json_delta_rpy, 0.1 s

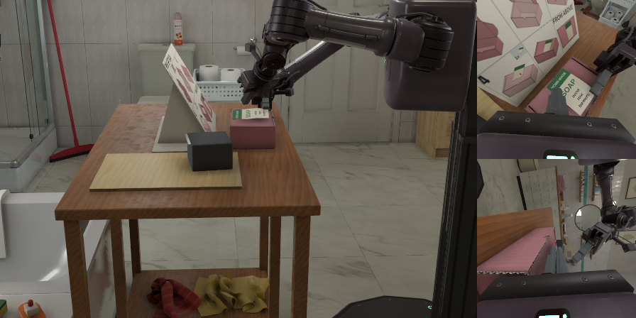R 485 -259 890, -15 98 -11, -2 11 99, 0. L 535 -166 938, 47 -48 -74, -72 -70 0, 0. Base. Camera 259 1616 1356, 16 -93 -32, -99 -17 0

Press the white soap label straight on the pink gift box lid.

{"right": {"position": {"x": 0.2, "y": -0.7, "z": -0.3}}, "left": {"position": {"x": 5.6, "y": -11.4, "z": -13.1}}}
